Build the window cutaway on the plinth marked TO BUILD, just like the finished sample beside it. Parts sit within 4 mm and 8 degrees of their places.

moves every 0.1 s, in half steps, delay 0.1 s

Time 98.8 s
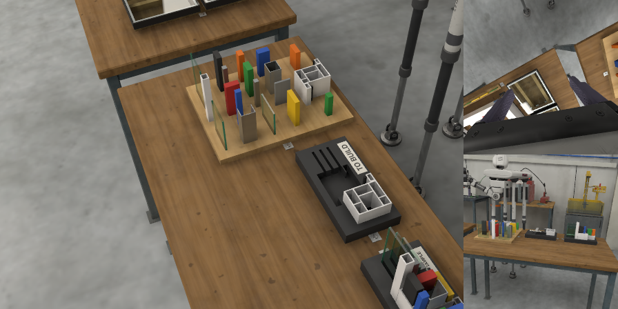C547 R515699668500600501510501400110e579665727

hold
B500501501
B502505503
B504510506
B506515509
B507520513
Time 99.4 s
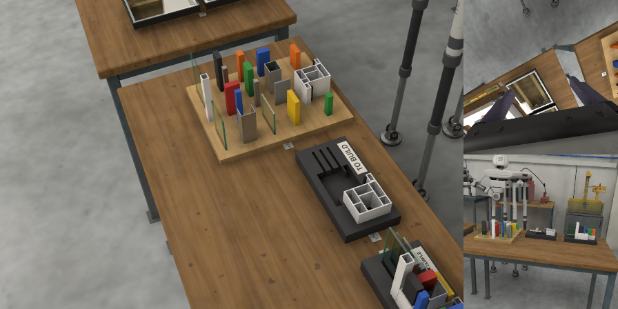C547 R514698664500600501511501401110e577665723

B508524516
B510529519
B511533521
B513537523
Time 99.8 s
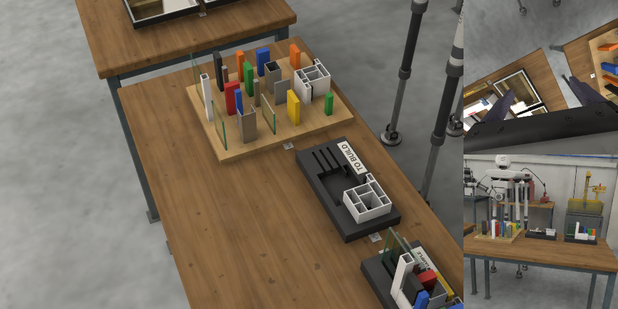C547 R512699642500600501516501401110e571665706

B513539525
B514542527
B515544528
B516546529
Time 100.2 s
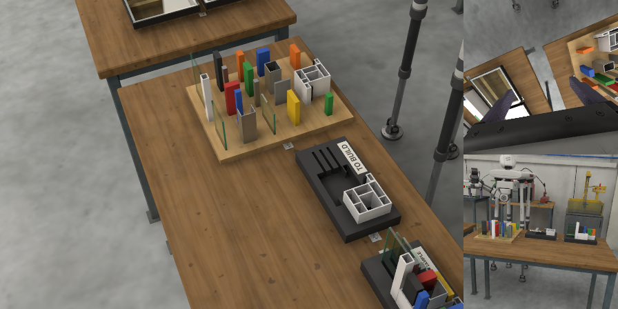C547 R510699617500600501522501403110e564665681

B516547530
B516547530
B515547530
B515547530
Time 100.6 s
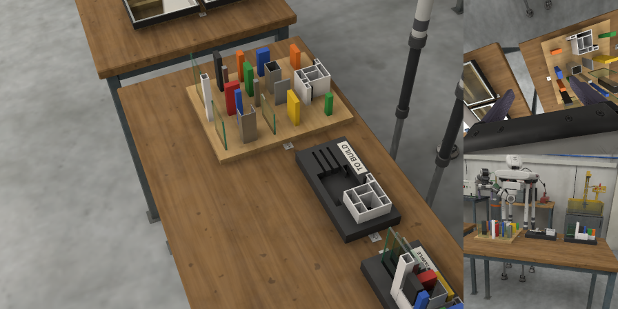C547 R510699579500600501531501405110e559665652

B515546529
B515544528
B514541526
B513538525
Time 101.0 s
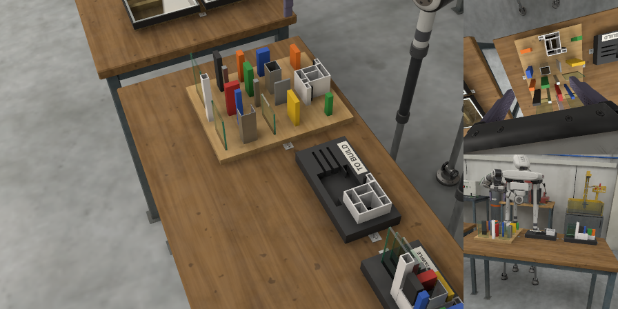C547 R513699548500600501539501408110e556665624

B512535523
B511531520
B510527517
B508523514
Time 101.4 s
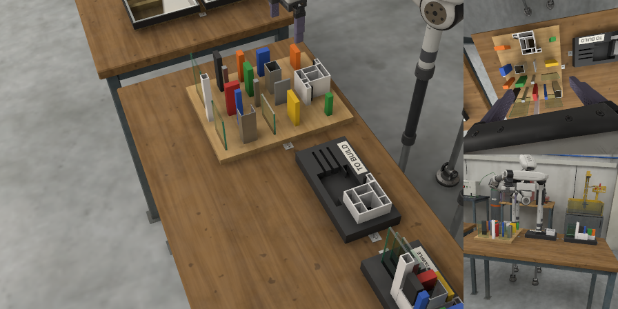C547 R516699527500600501544501410110e555665603

B506518512
B504513509
B503508506
hold
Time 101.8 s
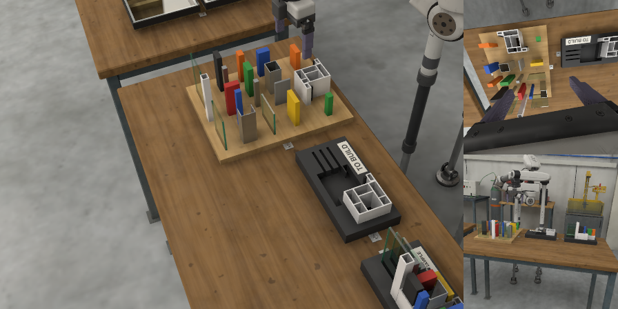C547 R519699515500600501546501411110e555665594

hold
hold
hold
hold
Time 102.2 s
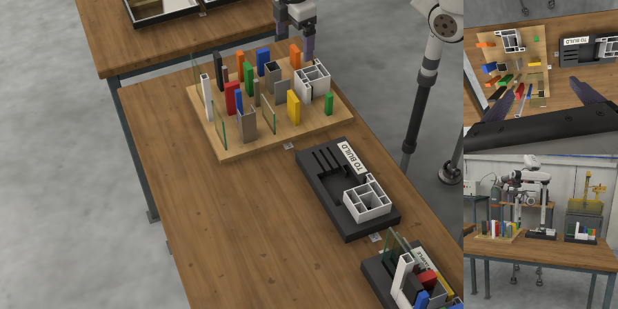C547 R519699515500600501546501411110e555665594

R501500499497502497493
R503500495484508488500
R506502489469518477486
R508502482454526463500
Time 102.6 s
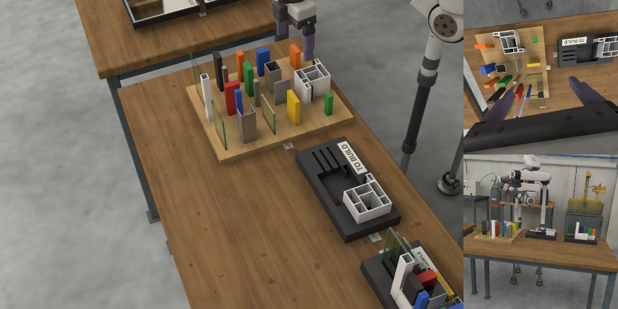C547 R520699513508599490541488409096e555669596

R510498478443532454494
R507492475438538448500e503596546
R504486475437540444493e509600543
R499482474438542442500e513604539
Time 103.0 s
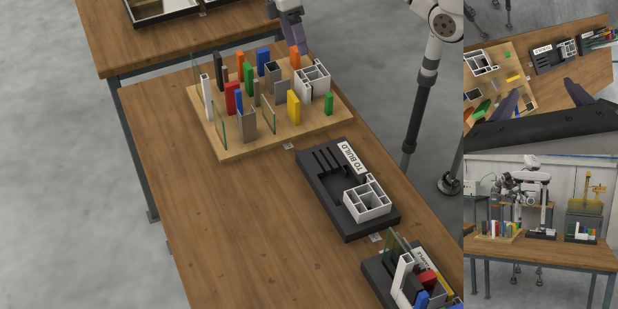C547 R521698509529584454512449415084e555687604

R496478474440542441493e522606537
R490474474443542438500
R483472478444542437493
R476468479447542434500e534604521
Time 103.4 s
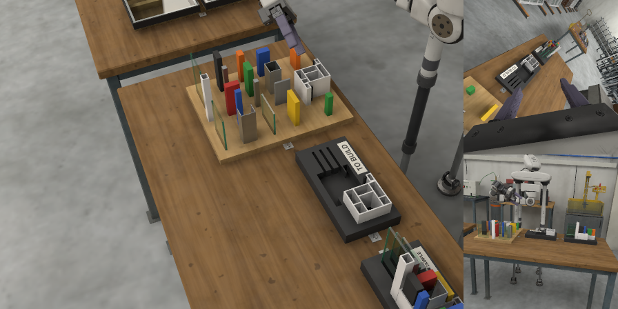C547 R519692503535536414456425451069e559709611

R473470481449542433494e539594517
R467470484452542430500e546588516
R464474486452540428493e543584510
R460476490455536425500e541570507
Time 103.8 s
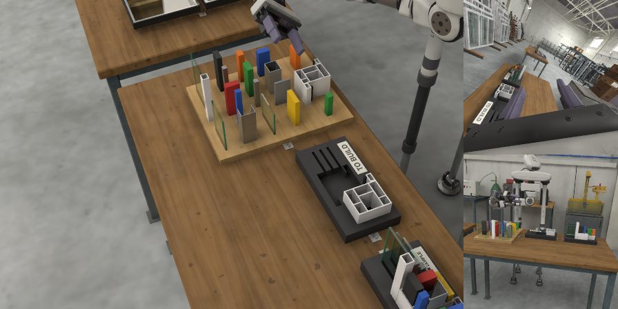C547 R513687499514491401415448493056e568727614

R458480495457534424493
R458484497458532422500
R457492500460530421493
R460500503463526418500
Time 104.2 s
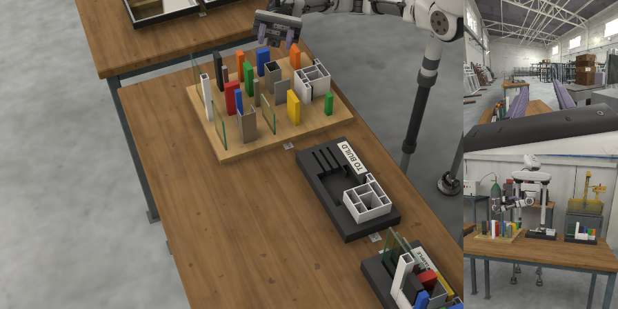C547 R505684498479465409402502522042e575737614

R461508508464522417494
R464516508466520416500
R467524511467522414493
R474534513471522413500e502462517
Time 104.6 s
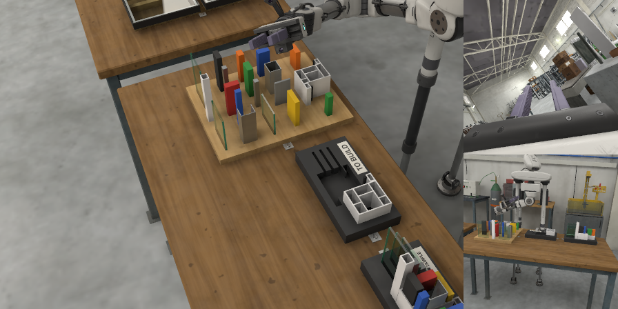C547 R498686499449466421421554528030e577736617

R479544516476522412500e495450515
R486552518483524414500
R496558520487526416500
R507562523495528419500
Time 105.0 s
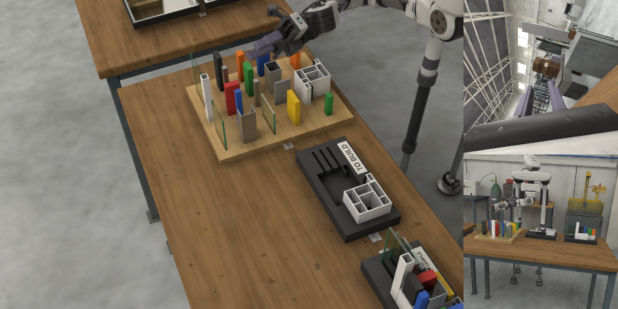C547 R495695503424494435471592526029e576724620

R517568525499528421500
R529570530508528424500
R542572532512528426500
R556570536517528429500
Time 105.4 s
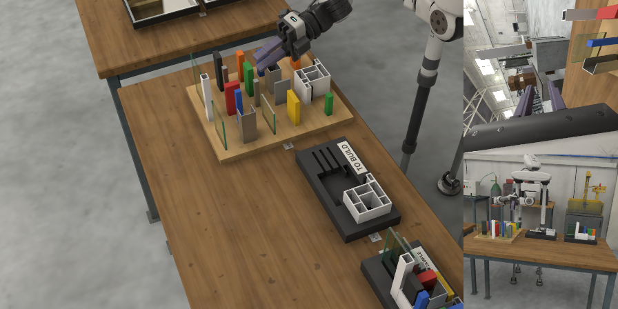C547 R499709509421538452528592527029e574704621

R567570537521526433500
R577568539525520435500
R585568539527516434500
R591566540528512435500e490452485
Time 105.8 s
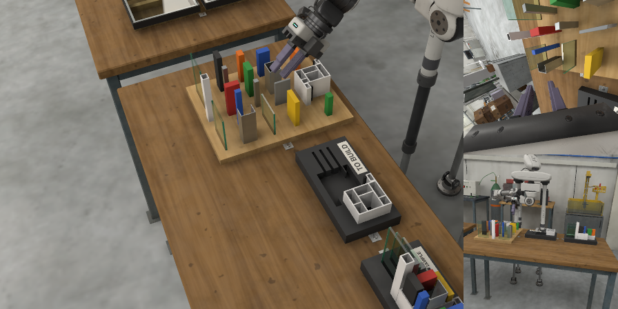C547 R513722517441576473570565531029e572690619

R593566538527508436500e490462485
R588562537525506441500e489474488
R583556534520502445500e488488487
R572550527517500450500e485504492
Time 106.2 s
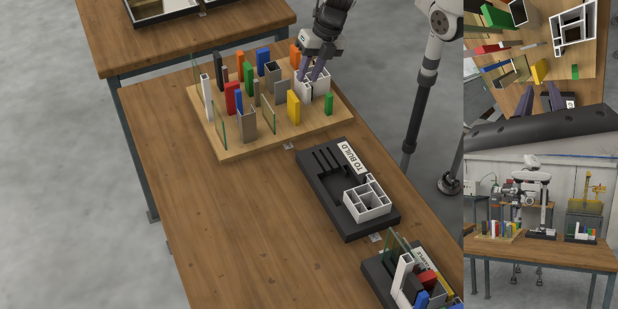C547 R532735525477597492591525533029e571684616

R558542521512500460500e486510493
R535526512507500475500
R514510504
hold
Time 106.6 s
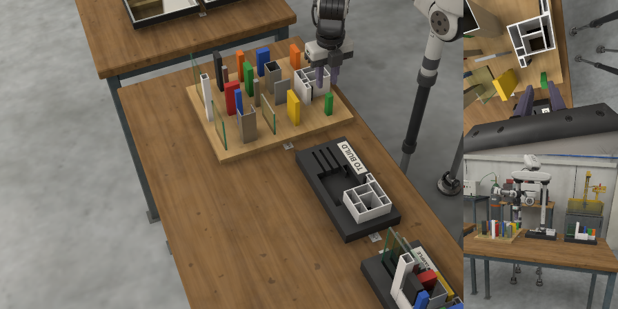C547 R542741529500600500594500534029e569686616

hold
hold
R502508496
R505516493
R506528489503498500500
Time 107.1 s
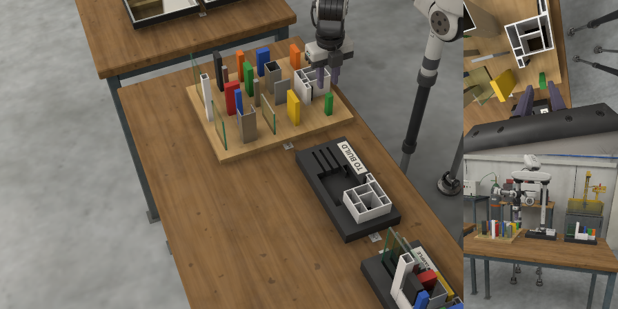C547 R542742528500600500594500534029e568686615

R507536486
R505542488
R503540492e489514494
R500532497e495508497
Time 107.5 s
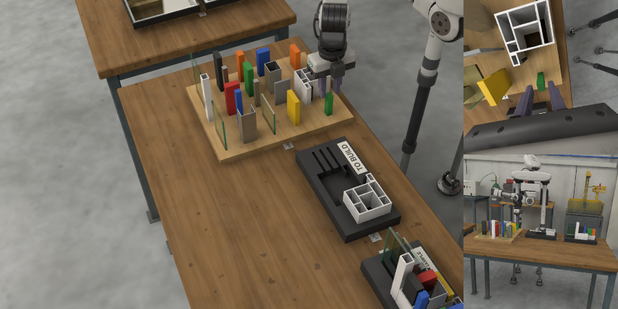C547 R543751526500600501594499535029e565689613

R500522500
hold
R500504500
R500500500
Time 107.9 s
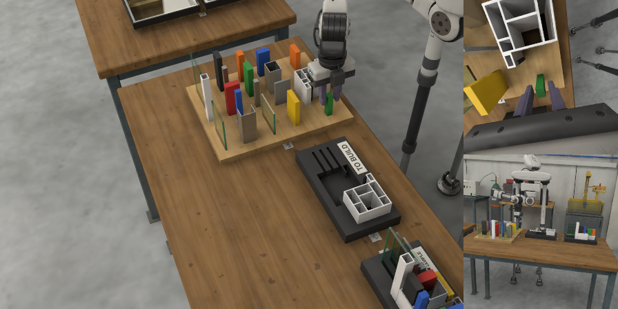C547 R543754526500600501594499535029e564690613

R500500500500500500471
hold
hold
hold
hold
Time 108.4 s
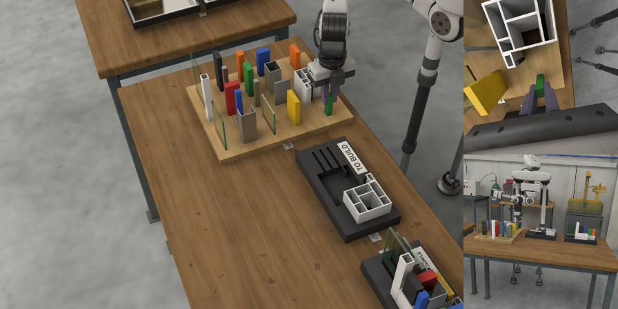C547 R543754526500600501594499535014e564690613

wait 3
R500488500
R500474500
R500450497
R504434489
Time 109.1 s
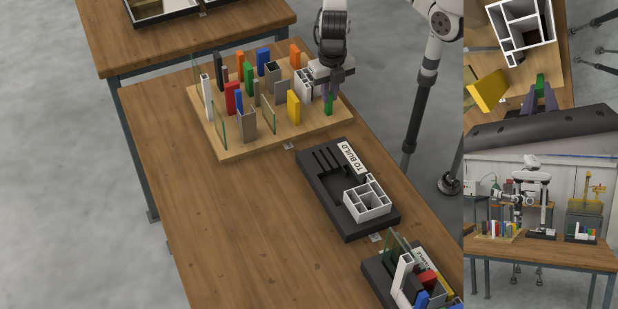C547 R543750526500600501594499535014e565688613

R511428464e479454470
R518434433e455448446
R524448409e437450422
R526462400e433458412
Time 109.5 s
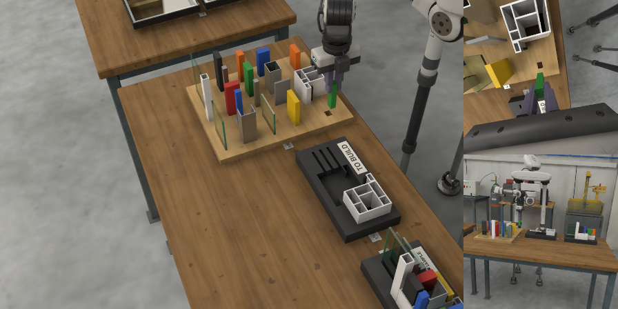C547 R545736517500600502594500535014e557678604

R528470395499498499500e437462404
R529472394e433486397
R528472395e434502392
R528472395
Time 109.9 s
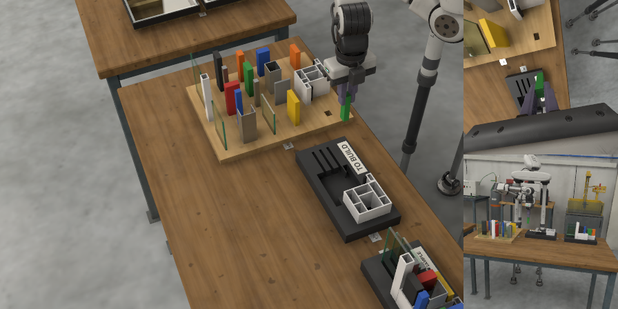C547 R552729493500600502593499536014e544674583

R528472395
R528472395e463490386
R528472395e468504385
R526474397
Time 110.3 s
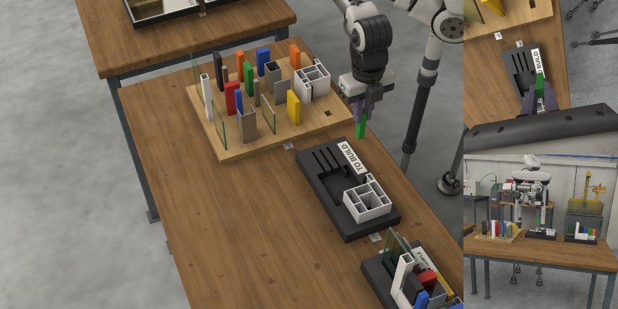C547 R557724472500600501593500536014e536672560

R528478395
R528486395
R527510401e502496400
R523534411e504506411
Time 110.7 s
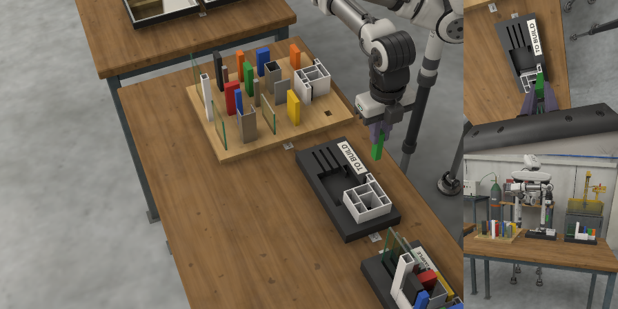C547 R562720454499600501593500536014e535671537

R515552436e501516438
R511560461e497526460
R504552483e494524484
R503536495499500499500e495516494
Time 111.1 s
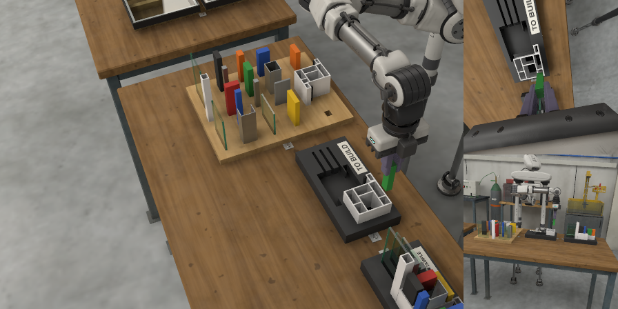C547 R565732442499600501593500536014e535675527

R500518500
hold
R499502501
hold
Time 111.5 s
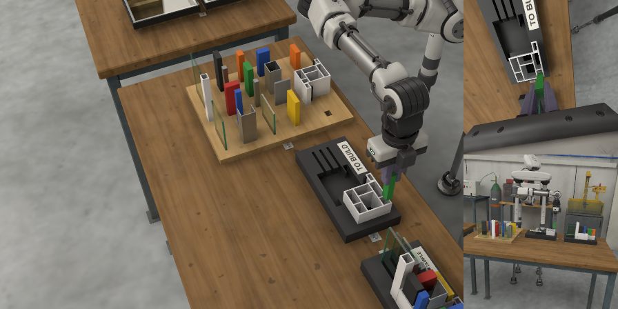C547 R565734442500600501593500536014e534676527

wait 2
R499506501
R496514501500502500500
R496516501
R499514501
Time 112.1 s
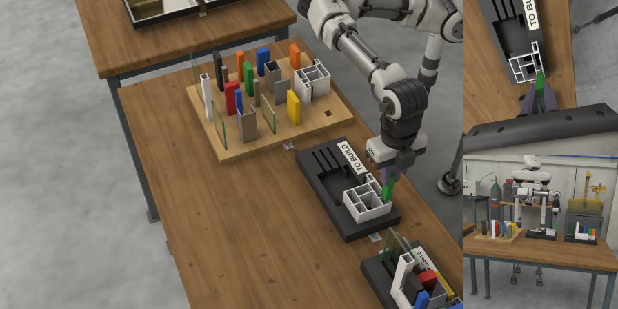C547 R565736442500600501594500535014e534677527

R500512500
R500512500
R500512500
R500510500
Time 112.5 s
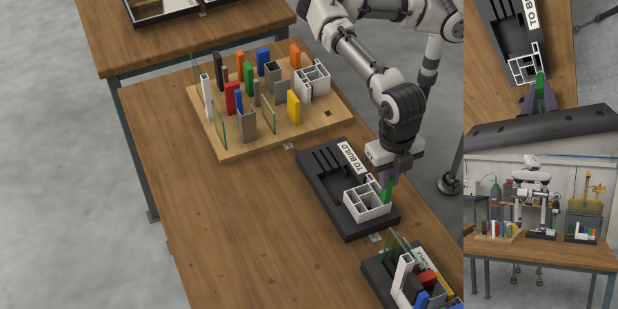C547 R565739442500600501594500535014e534678527

R500508500
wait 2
R500518500
R500530500
R500550500501500501500
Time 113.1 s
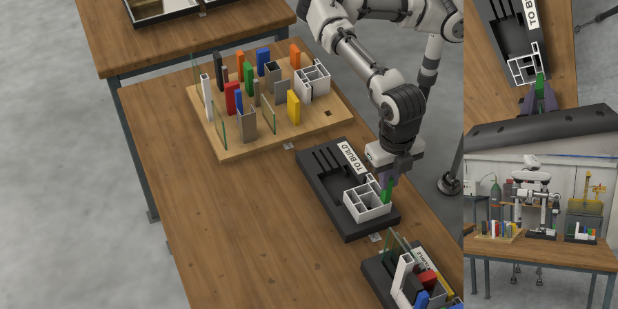C547 R565739442499600500594500535014e533679527

R500568500e496522493
R500576500e495526494
R500582500e493532495
R500574500
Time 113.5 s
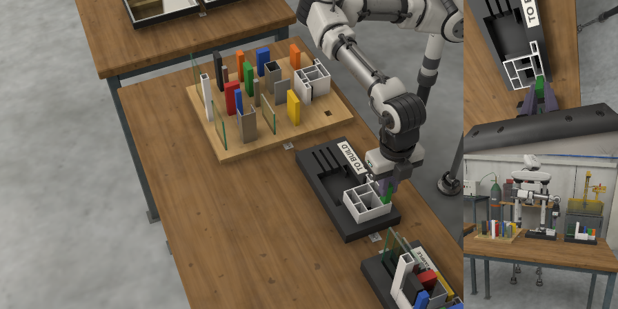C547 R565748442498600500594501535014e533682526

R499560501
R499530501
R499508501
R499502501
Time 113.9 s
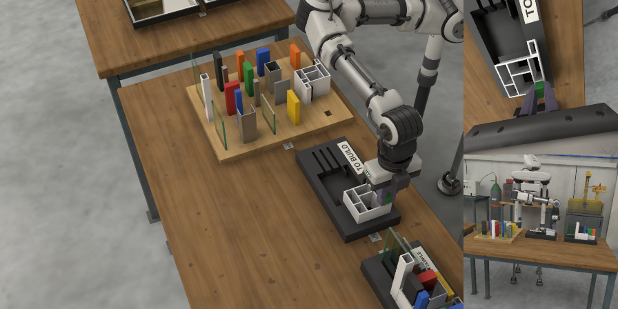C547 R565752442499600500594501535014e532684526

hold
hold
R500502500500500500510
hold
hold
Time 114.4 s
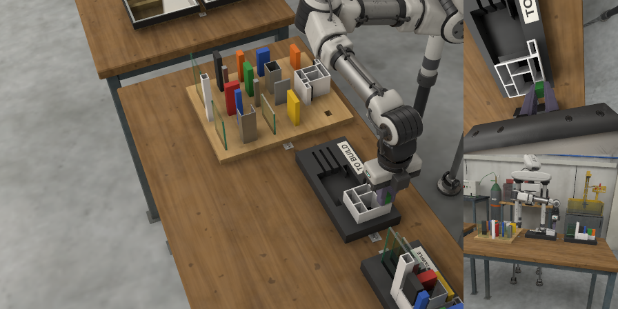C547 R565752442499600500594501535014e532684526

hold
R500500500
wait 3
R500488500
R499472501500500500505
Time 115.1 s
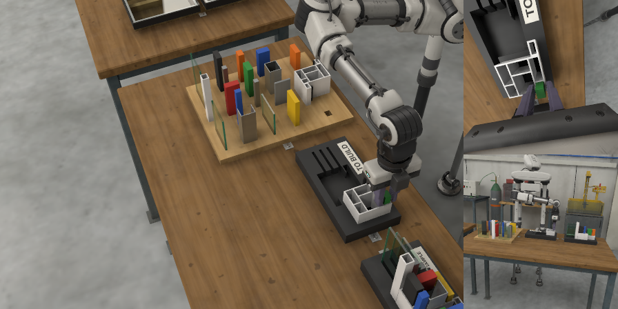C547 R565751442499600500594501535024e532684526

R496448511e503472519
R491434526e505462533
R482438561e502466565
R472456589e498480595
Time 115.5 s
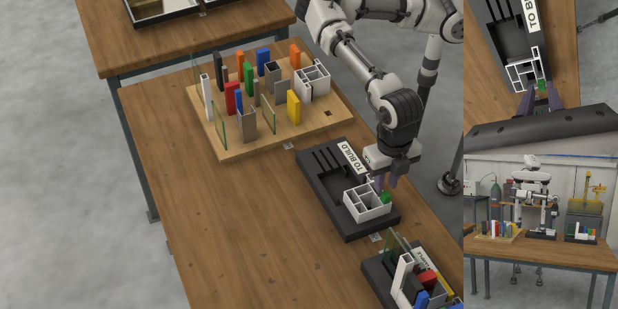C547 R563740448499600500594501535029e533678533

R466478607e498492616
R466492613e505500621
R466498613e512506625
R466500613e522508625
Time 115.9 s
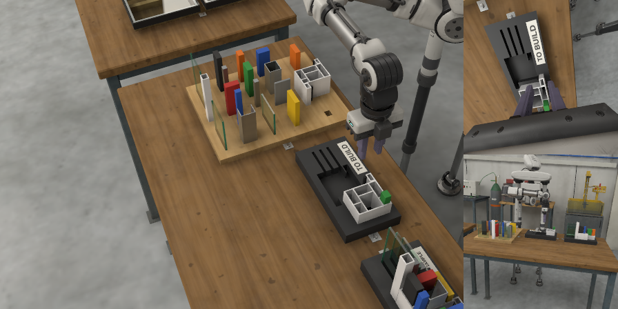C547 R555737473499600500594501535029e534677558

R466498613
R467498614
R465498614e548518618
R465500614e558518617
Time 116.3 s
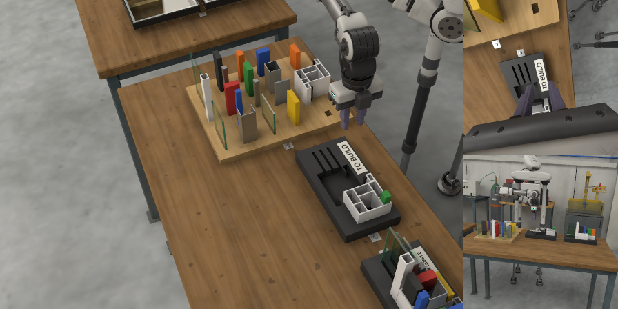C547 R549737495500600500594500535029e541681583

R465500614e565520610
R466498613e571526605
R466498613503500500500e576526598
R466500613e580526587
